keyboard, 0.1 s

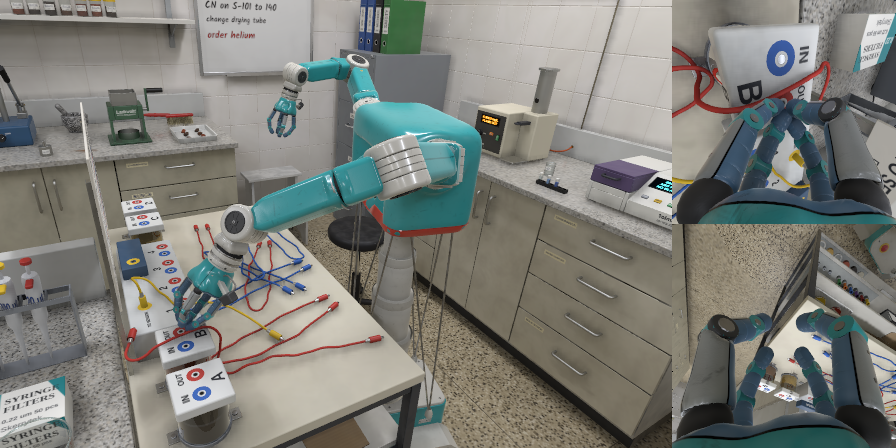R -195 404 1577, -28 96 -7, 24 0 -97, 34, tips 0 -24 124, 24 0 123, 0 24 123, -24 0 123. L -258 527 644, -50 82 -28, -17 -41 -90, 0, tips 0 12 122, 9 0 127, 0 1 122, -11 0 122. Base. Camera 649, 2 44 90, 100 -4 0

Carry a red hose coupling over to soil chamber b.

L> thumb 0 -3 0 ring 2 0 0
